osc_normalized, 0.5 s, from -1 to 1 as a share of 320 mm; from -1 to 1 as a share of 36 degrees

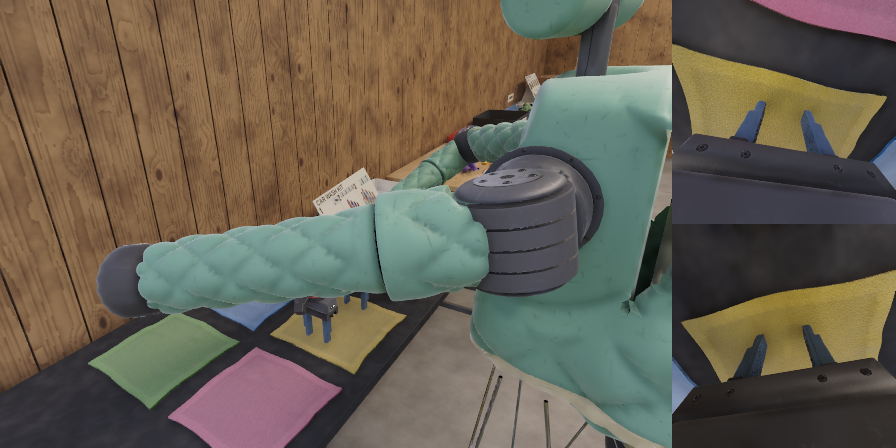R 620 -185 30, 0 0 -100, -100 -1 0, 51. L 616 -1 31, 0 0 -100, 100 1 0, 50. Base. Camera -47 744 774, 57 -73 -39, -80 -60 -5

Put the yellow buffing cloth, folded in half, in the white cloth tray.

[-0.006, -0.002, -0.036, 0.000, 0.000, 0.000, 0.07, -0.002, -0.003, -0.041, 0.000, 0.000, 0.000, 0.08, 0.000, 0.000, 0.000]
